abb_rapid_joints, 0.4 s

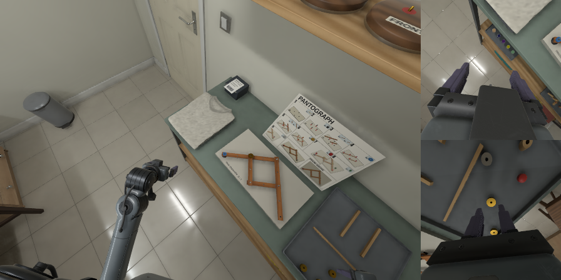R joints 38 103 -104 115 -25 -12 -7, 120 -535 82, 0 0 -100, -99 -16 0, 34. L joints -27 -1 4 132 -5 -77 1, 369 261 157, 47 2 -88, 1 -100 -2, 94. Torso joints 569. Base. Camera 220 14 860, 42 10 -90, 23 -97 0
T_ROB_R: MoveAbsJ [37.9,103.3,-104.3,115.2,-24.5,-12.4,-6.8], vmax, fine, tool0;
T_ROB_R: g_MoveTo 34.4;
T_ROB_L: MoveAbsJ [-26.8,-1.4,3.7,132.4,-5.1,-77.5,1.5], vmax, fine, tool0;
T_ROB_L: g_MoveTo 94.0;
Set_torso [568.9];
Set_base [0.0,0.0,0.0];

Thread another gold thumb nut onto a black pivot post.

T_ROB_R: MoveAbsJ [37.5,102.8,-104.5,114.7,-23.9,-12.4,-8.0], vmax, fine, tool0;
T_ROB_L: MoveAbsJ [-26.8,-1.4,3.6,132.4,-5.0,-77.5,1.5], vmax, fine, tool0;
Set_base [-0.1,-0.1,0.0];
